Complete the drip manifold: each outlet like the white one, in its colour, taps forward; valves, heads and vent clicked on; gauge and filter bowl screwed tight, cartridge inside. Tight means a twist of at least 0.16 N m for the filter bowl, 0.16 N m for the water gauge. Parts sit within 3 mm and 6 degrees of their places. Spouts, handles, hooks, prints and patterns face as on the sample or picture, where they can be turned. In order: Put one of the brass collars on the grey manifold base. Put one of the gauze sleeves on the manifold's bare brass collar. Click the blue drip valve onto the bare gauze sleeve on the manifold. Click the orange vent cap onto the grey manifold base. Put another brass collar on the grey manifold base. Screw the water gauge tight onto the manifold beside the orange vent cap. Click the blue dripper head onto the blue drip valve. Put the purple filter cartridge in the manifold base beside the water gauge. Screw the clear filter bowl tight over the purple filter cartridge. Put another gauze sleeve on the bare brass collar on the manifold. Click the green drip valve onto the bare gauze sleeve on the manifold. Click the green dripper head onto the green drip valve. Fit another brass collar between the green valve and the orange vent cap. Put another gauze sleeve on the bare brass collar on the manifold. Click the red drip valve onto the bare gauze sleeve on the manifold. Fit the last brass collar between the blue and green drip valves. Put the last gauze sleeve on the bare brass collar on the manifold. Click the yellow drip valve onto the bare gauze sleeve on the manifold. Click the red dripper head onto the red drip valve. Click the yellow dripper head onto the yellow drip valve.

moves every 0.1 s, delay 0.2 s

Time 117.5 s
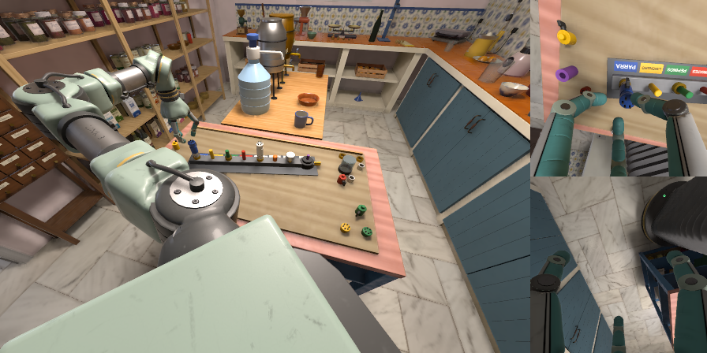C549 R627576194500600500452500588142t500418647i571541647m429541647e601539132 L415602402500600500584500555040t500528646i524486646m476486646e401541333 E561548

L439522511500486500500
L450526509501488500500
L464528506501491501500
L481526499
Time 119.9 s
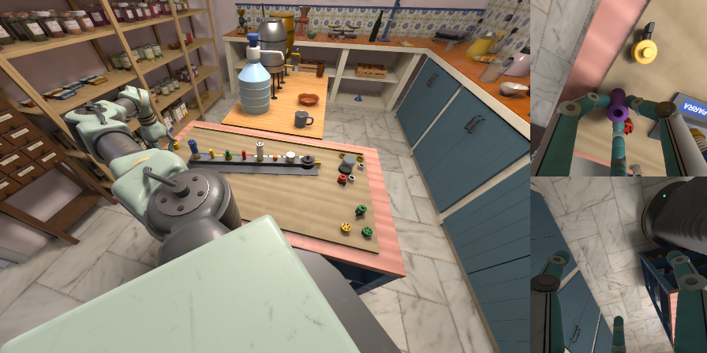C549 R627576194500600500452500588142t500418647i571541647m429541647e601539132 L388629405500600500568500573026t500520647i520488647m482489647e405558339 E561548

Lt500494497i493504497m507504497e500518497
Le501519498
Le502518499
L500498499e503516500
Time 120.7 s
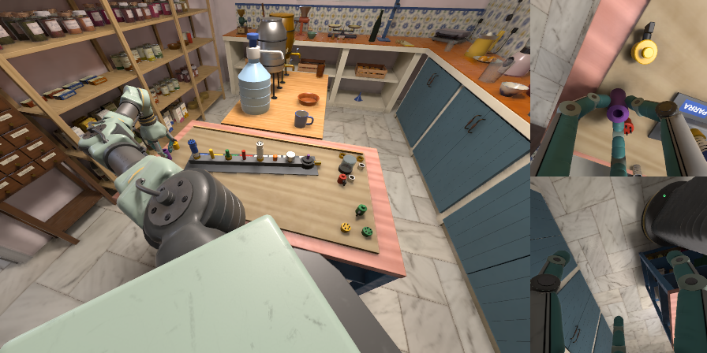C549 R627576194500600500452500588142t500418647i571541647m429541647e601539132 L388629405500600500568500573024t500519646i519489646m482489646e406569338 E561548

hold
hold
L500488499
L500476499e495481498
L500458499e493468498
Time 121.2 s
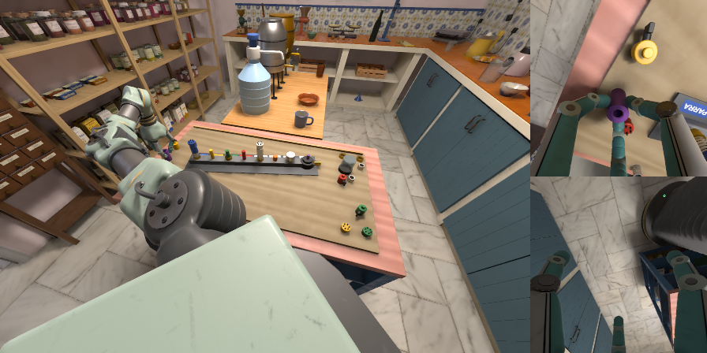C549 R627576194500600500452500588142t500418647i571541647m429541647e601539132 L388629405500600500568500573024t500519646i519489646m482489646e407570338 E561548

L500446498e493461498
L501436499
L503434499
L516439498t500493498i492506497m508505497
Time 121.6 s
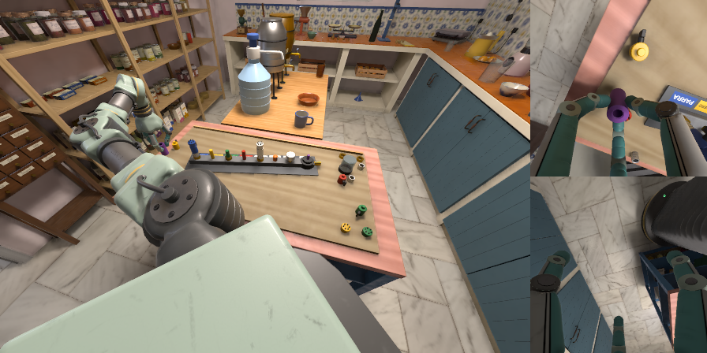C549 R627576194500600500452500588142t500418647i571541647m429541647e601539132 L388615405500600500568500573024t500519646i519489646m482489646e404558337 E561548

L532448497t500492497i491506496m509506496
L549463496m510506495
L560477495
L566490494
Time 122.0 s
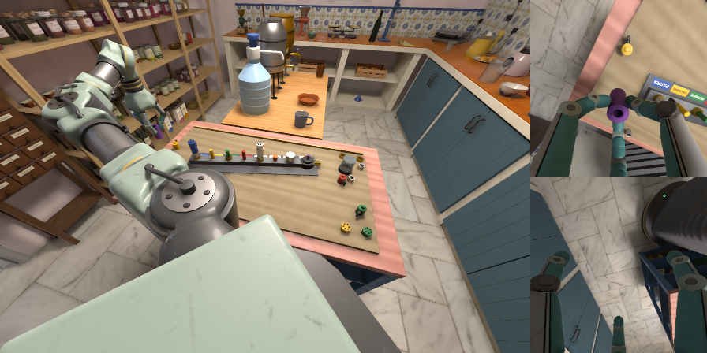C549 R627576194500600500452500588142t500418647i571541647m429541647e601539132 L395595405500600500568500573024t500519646i519490646m483490646e403546336 E561548

L567496494
L568499494
L568499495t500493497i492505496m508505496e511508515
L568499495t500495498i494504498m505504498e514510518
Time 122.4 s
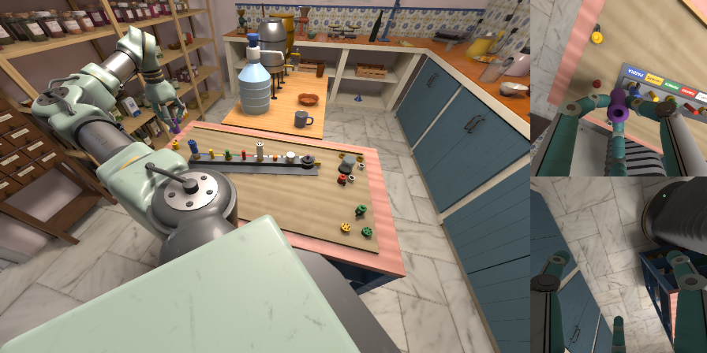C549 R627576194500600500452500588142t500418647i571541647m429541647e601539132 L418591404500600500568500573024t500519646i519490646m483490646e404547337 E561548

L568499495e518509522
L568499495m506504497e520508523
L568499494e525507527
L568499494
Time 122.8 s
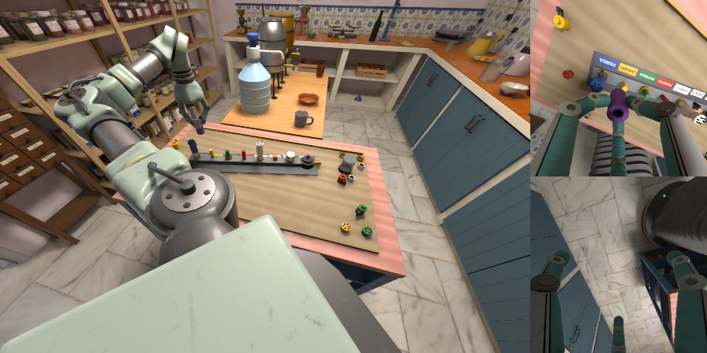C549 R627576194500600500452500588142t500418647i571541647m429541647e601539132 L442591402500600500568500573024t500519646i519490646m482490646e410550344 E561548

L568499494
L568499495
L567499495
L567499495
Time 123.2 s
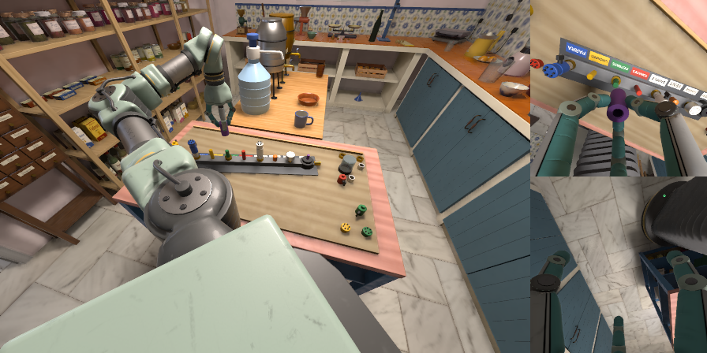C549 R627576194500600500452500588142t500418647i571541647m429541647e601539132 L466591400500600500568500573024t500519646i519490646m483490646e420551354 E561548

L567499494
L568499494
L568499495
L568499495
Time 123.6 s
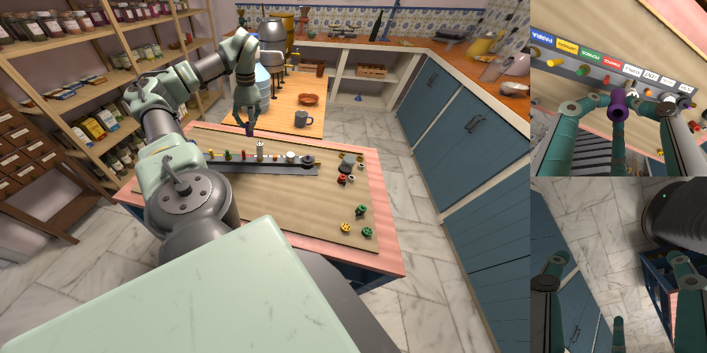C549 R626576194500600500452500588142t500418647i571541647m429541647e601539132 L491592399500600500568500573024t500519646i519490646m483490646e435551363 E561548

Re501501501 L568499495e557495519
L568500494
L567500495
L566506494
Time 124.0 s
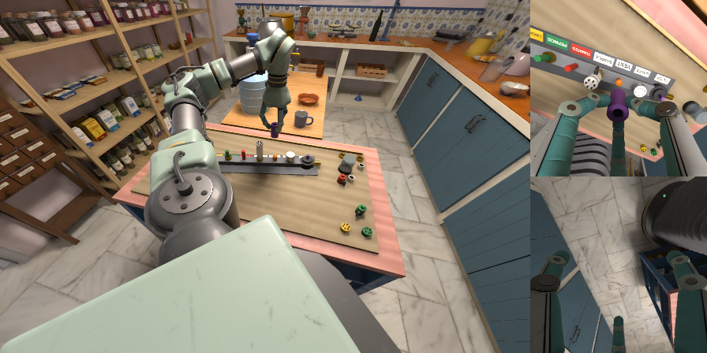C549 R626576194500600500452500588142t500418647i571541647m429541647e600539132 L515592397500600500568500573024t500519646i519490646m483490646e455549371 E561548

L563512495
L549521496
L533527497
L516528494t500494497i493505496m506505497
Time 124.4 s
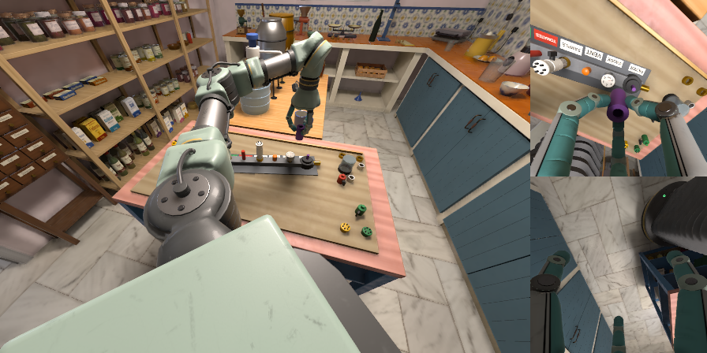C549 R626576194500600500452500588142t500418647i571541647m429541647e600539132 L538595396500600500568500573024t500519646i519490646m483490646e475550373 E561548

L507524492
L502515493
Lt500494498i494504498m506504498
hold
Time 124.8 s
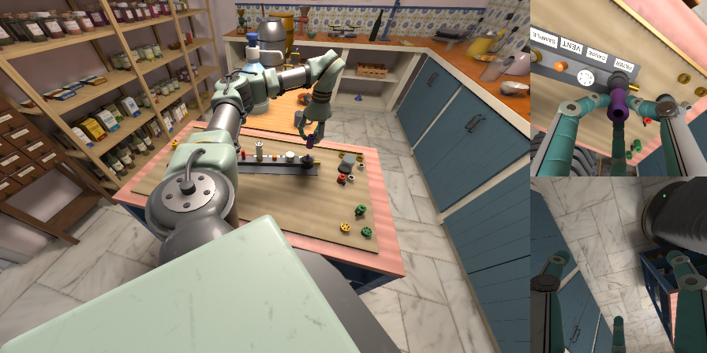C549 R626576193500600500452500588142t500418647i571541647m429541647e600539131 L545605394500600500568500573024t500519646i519490646m482490646e478555373 E561548

hold
hold
hold
hold
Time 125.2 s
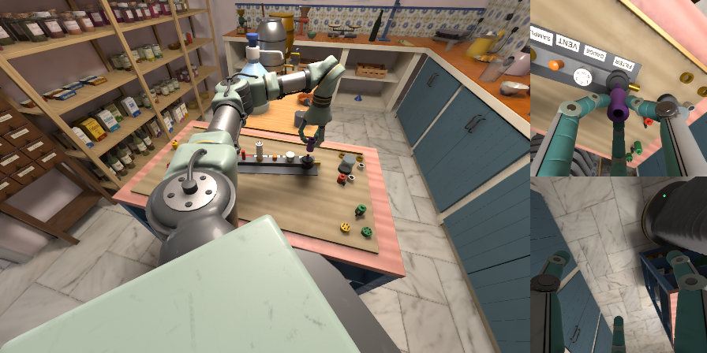C549 R626576193500600500452500588142t500418647i571541647m429541647e600539132 L545606393500600500568500573024t500519647i519490646m482490646e477555373 E561548

hold
L498499499
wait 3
L498504500
L498509500
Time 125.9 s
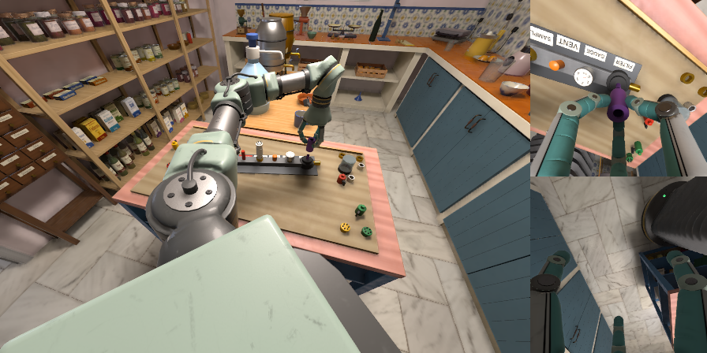C549 R626576193500600500452500588142t500418647i571541647m429541647e600539132 L545606393500600500568500573024t500519647i519490646m482490646e477555373 E561548

L498514500
L499514499
L499513499
L499510499
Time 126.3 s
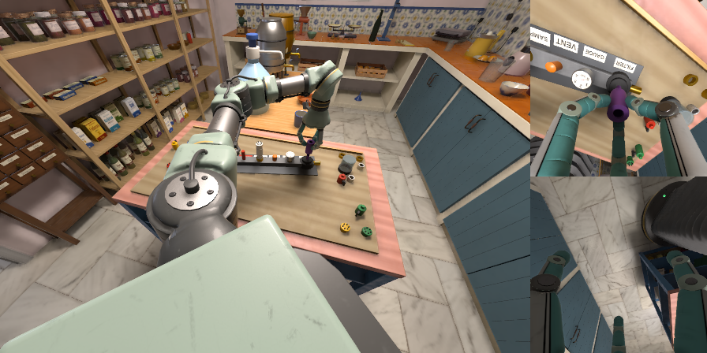C549 R626576193500600500452500588142t500418647i571541647m429541647e600539132 L544610394500600500568500573024t500519647i519490646m482490646e477557373 E561548

L499512499
L499515499
L499513499
L499509499t500496498i495503498m505503498
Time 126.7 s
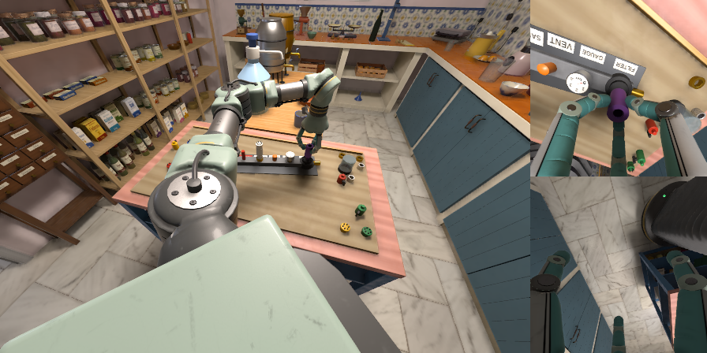C549 R626576194500600500452500588142t500418647i571541647m429541647e600539132 L544615393500600500568500573024t500519647i519490646m482490646e476559373 E561548

Lt500499499i498501499m502501499
Lt500501500i501500500m499500500
Lt500502500i502499500m498499500
Lt500503500i503498500m497498500
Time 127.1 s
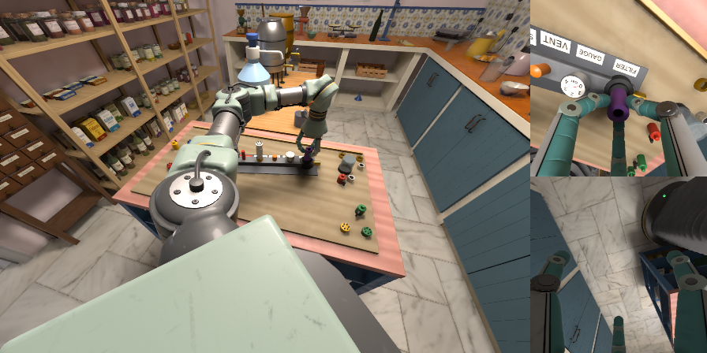C549 R626576193500600500452500588142t500418647i571541647m429541647e600539132 L544618393500600500568500573026t500520647i519489646m482490647e476560373 E561548

Lt500504500i504498500m496498500
Lt500504500i502499500m498498500
hold
Lm499499500
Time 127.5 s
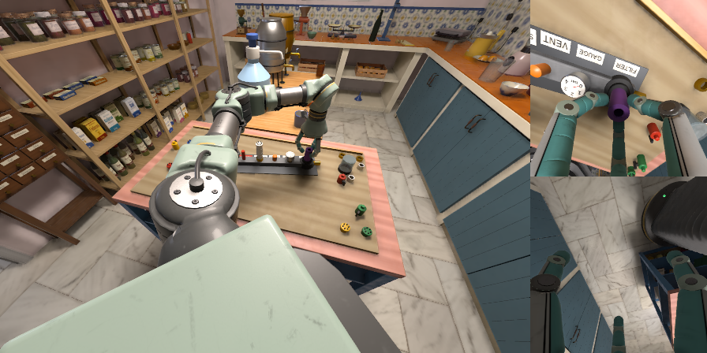C549 R626576193500600500452500588142t500418647i571541647m429541647e600539132 L544618393500600500568500573034t500524647i523488646m478488647e476560373 E561548

Lt500501500
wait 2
L501489499t500508500i507495500m493496500
L505478499500498500500t500514500i512492500m488493500
L519470496500487500500i511493500m489494500
L535469493500475500500
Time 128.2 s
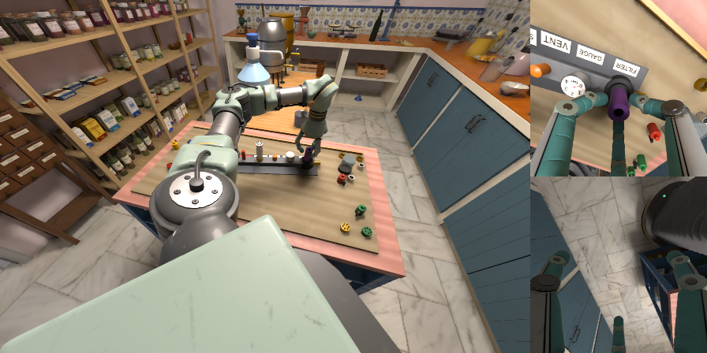C549 R626576193500600500452500588142t500418647i571541647m429541647e600539132 L545616393500600500568500573042t500530647i525486647m475485647e477559373 E561548

L551477491500463500500
L560487490500456500500
L564497489500452500500
L563502488501453500500
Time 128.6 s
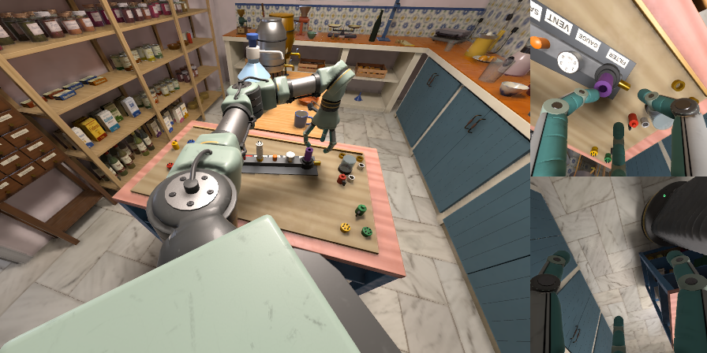C549 R626576194500600500452500588142t500418647i571541647m429541647e600539132 L558607392500600500542500591063t500540647i534480647m466480647e493557372 E561548

L555506489501458500500
L544509491501466500500
L529514494500479500500e536505482
L517517496
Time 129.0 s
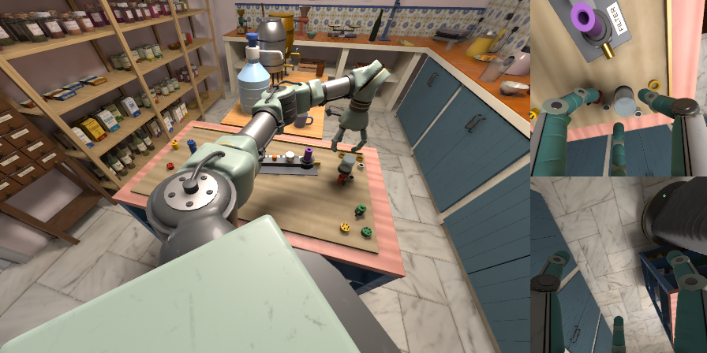C549 R626576193500600500452500588142t500418647i571541647m429541647e600539132 L579608388500600500488500599063t500540647i535480647m466480647e514558365 E561548

L507514498
hold
L499501499501500499500
hold
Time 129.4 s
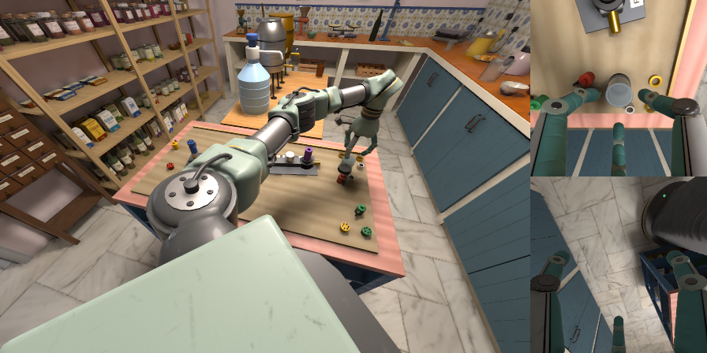C549 R626576193500600500452500588142t500418647i571541647m429541647e600539132 L586614387499600500475500597063t500540647i535480647m466480647e520560362 E561548

hold
hold
L498507500
L498516500
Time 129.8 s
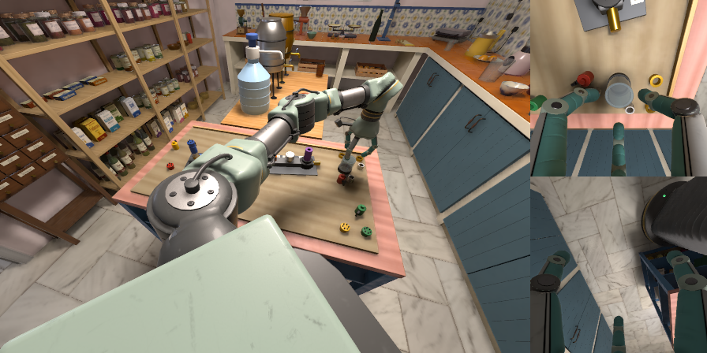C549 R626576193500600500452500588142t500418647i571541647m429541647e600539132 L586614386500600501475499597063t500540647i535480647m466480647e519560362 E561548

L498524500
L499526500t500496500i496502500m504502500
L499522500t500495500
L498516499t500495500i496503500m504503500
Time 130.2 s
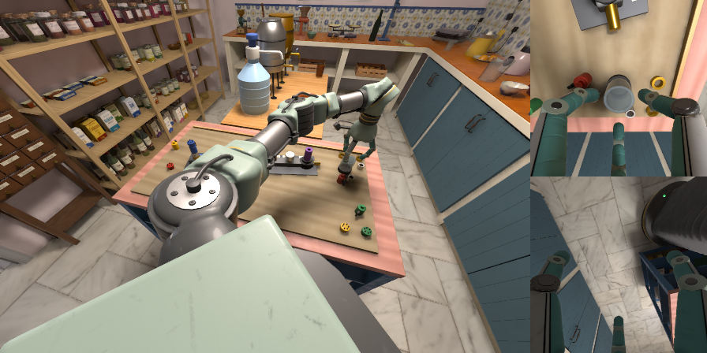C549 R626576193500600500452500588142t500418647i571541647m429541647e600539132 L586620387500600500475500597063t500540647i535480647m466480647e519565362 E561548

L499507499t500495500i496503500m504503500
Lt500495500i496503500m504503500
Lt500495500i496502500m505502500
L499499499t500498500i496502500m505502500
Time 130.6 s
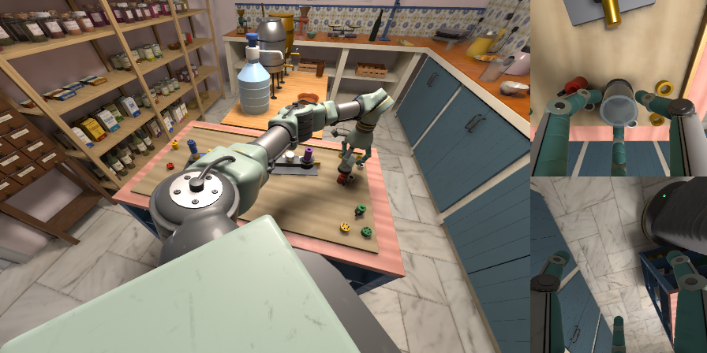C549 R626576193500600500452500588142t500418647i571541647m429541647e600539132 L586626387500600501475499597052t500534647i530483647m470483647e519567361 E561548

Lt500497499i496502499m504502499
Lt500492497i489506496m510506496
Lt500487495i483509493m516510493
Lt500486495i483510493m517510493
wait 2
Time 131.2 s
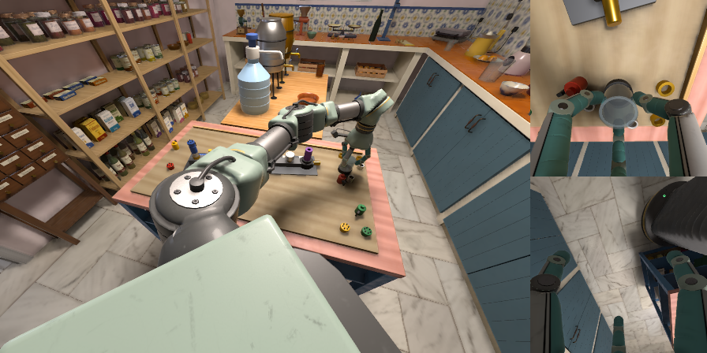C549 R626576193500600500452500588142t500418647i571541647m429541647e600539132 L586626387500600501475499597046t500531646i527484646m473485646e519567361 E561548

L495489500500499500500
L491478500500497500500
L481465502500490500500
L469459503500482500500
L458456505500473500500
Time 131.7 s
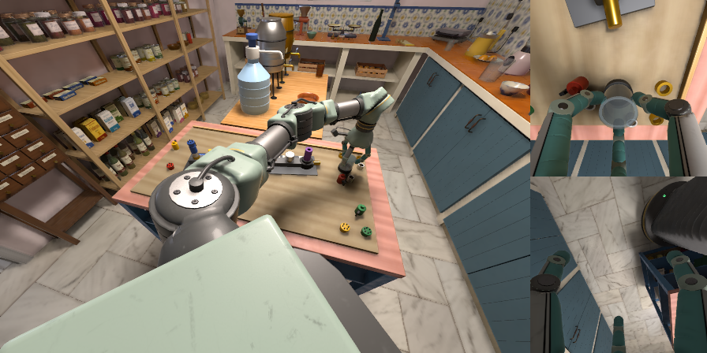C549 R626576193500600500452500588142t500418647i571541647m429541647e600539132 L584622387500600501473499596046t500530646i527485646m473485646e516564363 E561548

L451458506499468500500
L447460506499465500500
L445462506499464500500e452483513
L444464506500462500500e452481511
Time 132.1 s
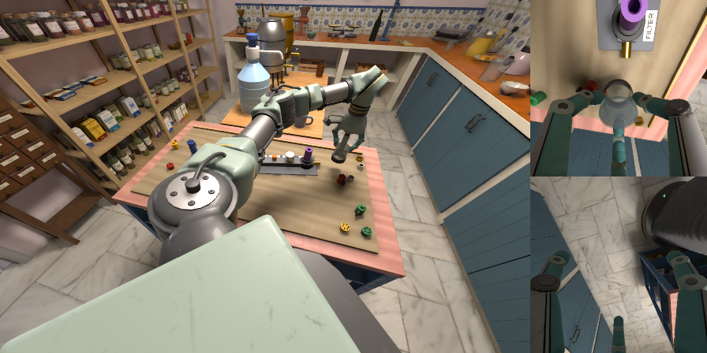C549 R626576193500600500452500588142t500418647i571541647m429541647e600539131 L570607389500600501443500582046t500530646i527485646m473485646e500558370 E561548

L444468506500462500500e452482508
L450480505499467500500e458490505
L460493505499473500500e467497502
L478508505499484501500
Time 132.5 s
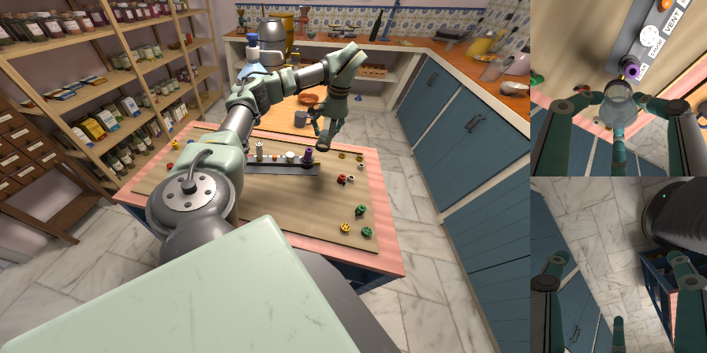C549 R626576193500600500452500588142t500418647i571541647m429541647e600539132 L551595391500600501413500549046t500530646i527485646m473485646e482553373 E561548

L494515505500492501500
L502513504
hold
hold
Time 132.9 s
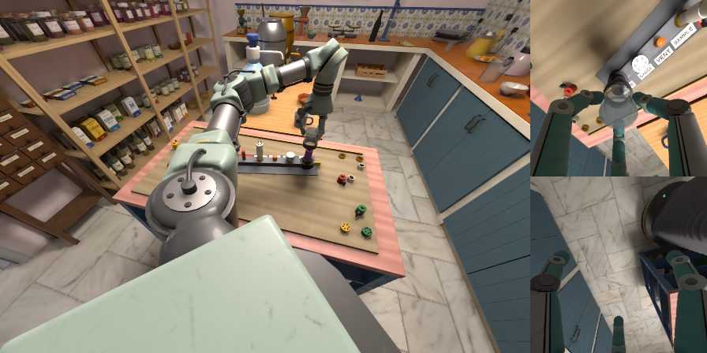C549 R626576194500600500452500588142t500418647i571541647m429541647e600539132 L544598393500600500405500531046t500530646i527485646m473485646e478555373 E561548

hold
hold
L500501499
L501503499
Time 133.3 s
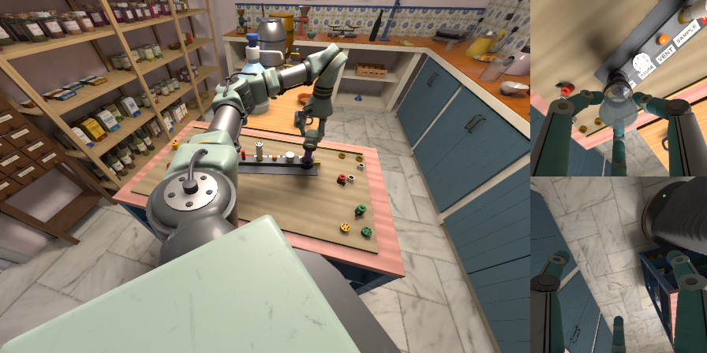C549 R626576193500600500452500588142t500418647i571541647m429541647e600539132 L544599393500600500405500531046t500530646i527485646m473485646e478555373 E561548

L501505499
L500505499
L499506499
L499508499
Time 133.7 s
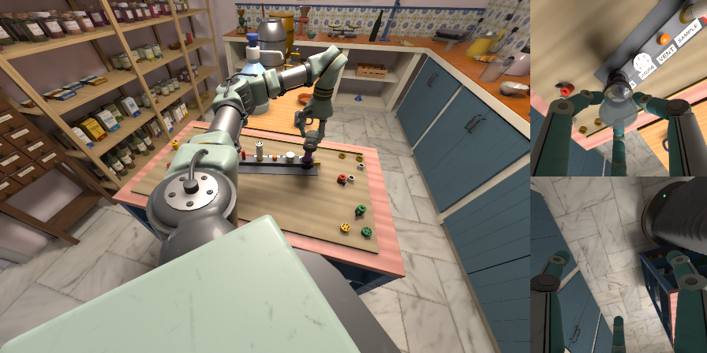C549 R626576193500600500452500588142t500418647i571541647m429541647e600539132 L544600393500600500405500531046t500530646i527485646m473485646e478556373 E561548

L499513499
L499519499
L499525499
L499528499
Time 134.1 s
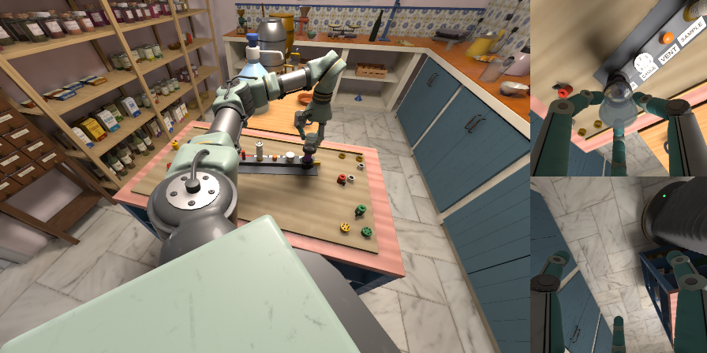C549 R626576193500600500452500588142t500418647i571541647m429541647e600539132 L544604393500600500405499531046t500530646i527485646m473485646e478558373 E561548

L499525499
L499519499
hold
L499503499
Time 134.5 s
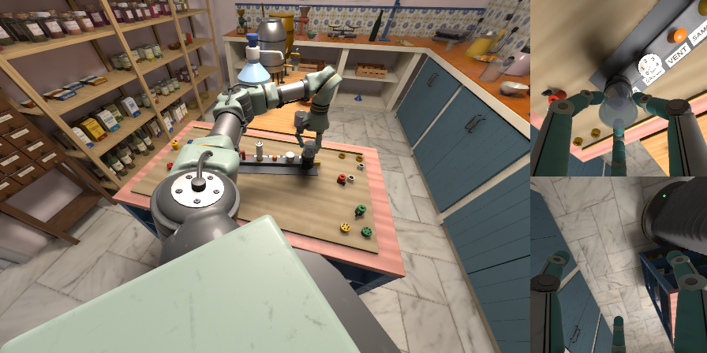C549 R626576193500600500452500588142t500418647i571541647m429541647e600539132 L544614393499600500405499531046t500530646i527485646m473485646e477563373 E561548

hold
hold
hold
L499501499500524500500
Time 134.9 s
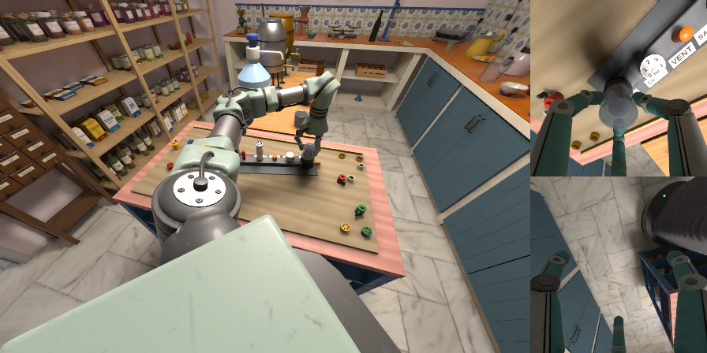C549 R626576194500600500452500588142t500418647i571541647m429541647e600539132 L545615394500600500405500531045t500530646i527485646m473485646e477563373 E561548

L499501499500549500500
L499501499500567500500
L500501499500572500500
L500501499500573500500
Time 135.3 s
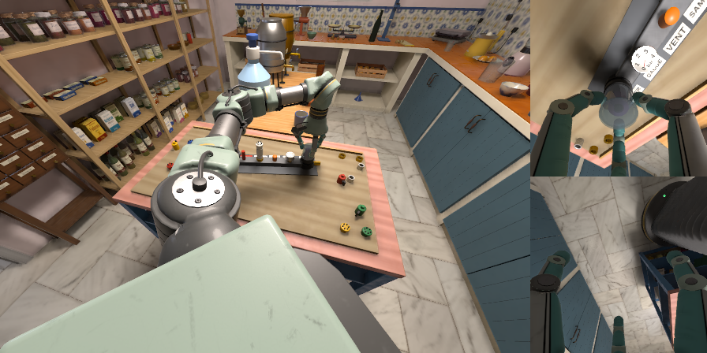C549 R626576194500600500452500588142t500418647i571541647m429541647e600539132 L545616394500600501428500569045t500530646i527485646m473485646e477561373 E561548

L500501499500573500500
L499501498500573500500
L499501498500573501500
L499501498500573501500
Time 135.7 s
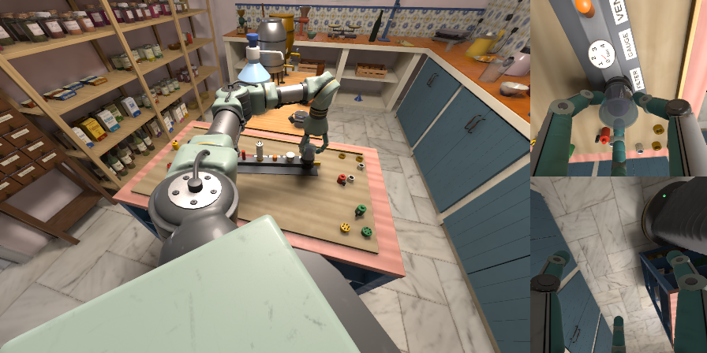C549 R626576194500600500452500588142t500418647i571541647m429541647e600539132 L545616394501600500507499600045t500530646i527485646m473485646e477559373 E561548

L499501498500573500500
L499501498500573500500
L499501498500573500500
L498501498500572500500
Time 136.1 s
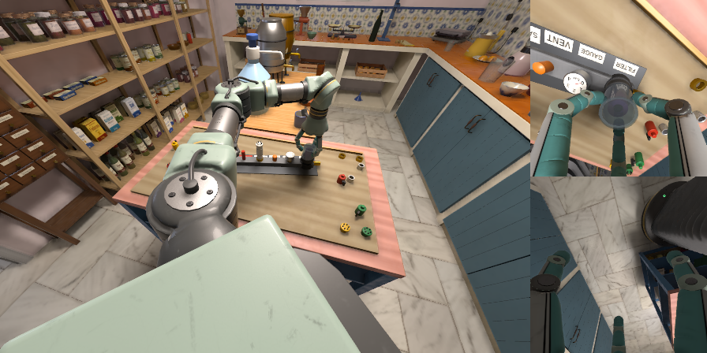C549 R626576194500600500452500588142t500418647i571541647m429541647e600539132 L545616393501600500581499558045t500530646i527485646m473485646e476556373 E561548

L498501498500572501500
L498501498500573501500
L498501498500573501500
L498501499500573500500
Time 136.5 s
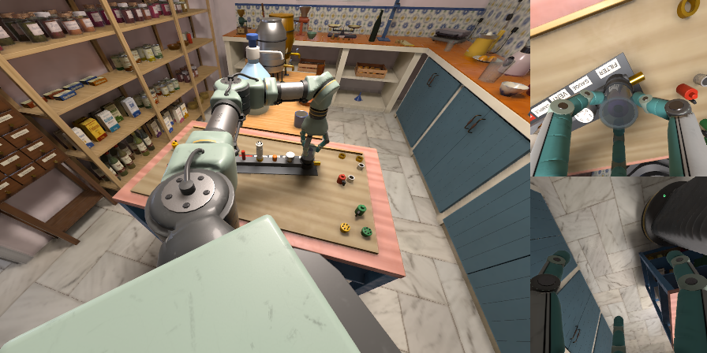C549 R626576194500600500452500588142t500418647i571541647m429541647e600539132 L545616393500600500597500475045t500530646i527485646m473485646e476554373 E561548

L498501499500573500500
L498501499500573500500
L498501499500573501500
L498501499500573501500
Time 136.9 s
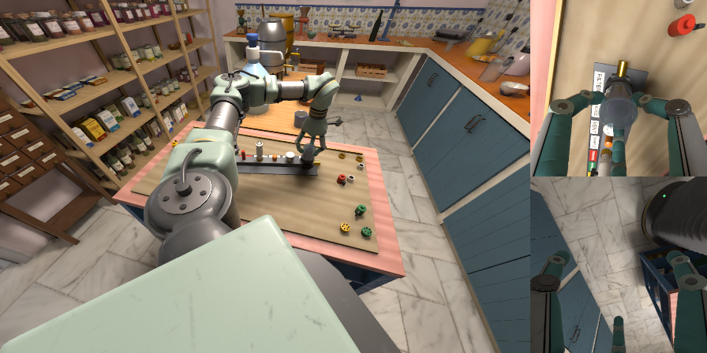C549 R626576194500600500452500588142t500418647i571541647m429541647e600539132 L545616393501600500542500409045t500530646i527485646m473485646e476552373 E561548

L498501499500569501500t500491497i487507495m513506495
L498501500500551500500t500497499i496503499m505502499
L498501500500528500500t500501500i501500500m499500500
L498501500500500500500t500502500i502499500m498499500
